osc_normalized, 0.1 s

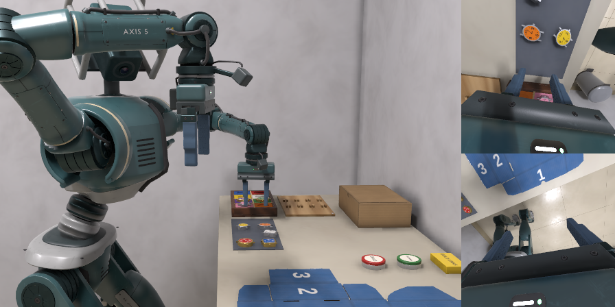R 306 -326 1114, 0 0 -100, 0 -100 0, 110. L 369 272 867, -1 1 -100, -100 -5 1, 50. Base. Camera 463 -1136 1246, -12 98 -16, 99 12 -1

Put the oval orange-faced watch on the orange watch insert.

[0.000, 0.000, 0.000, 0.000, 0.000, 0.000, -1.00, 0.052, -0.110, -0.009, 0.000, -0.005, -0.023, 0.09, 0.000, 0.000, 0.000]
